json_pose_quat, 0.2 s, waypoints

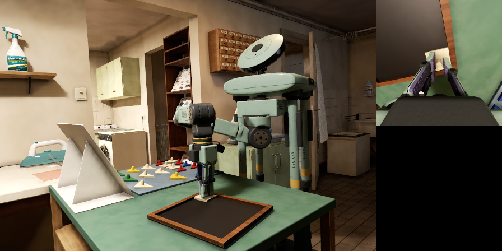R 731 25 34, 0 0 -100, -32 -95 0, 17. Base. Camera 1391 474 294, -79 -61 -6, -60 80 -5
{"arm": {"position": [0.731, 0.025, 0.034], "rotation": [0.001, 0.987, -0.163, 0.001], "gripper": 0.017}, "base": [0.000, 0.000, 0.000]}

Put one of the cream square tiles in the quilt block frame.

{"arm": {"gripper": 0.024}}
